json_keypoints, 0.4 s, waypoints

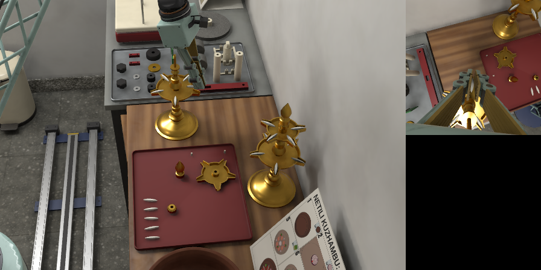R 631 -599 226, -15 -27 -95, -90 43 2, 6. Camera -563 -461 1283, 67 -9 -74, -11 -99 2
{"arm": {"points": [648.3, -566.8, 340.4, 642.4, -604.3, 225.9, 619.1, -593.2, 226.4]}}

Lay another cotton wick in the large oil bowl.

{"arm": {"points": [649.1, -564.9, 333.3, 645.2, -605.8, 219.7, 620.7, -594.4, 219.7]}}
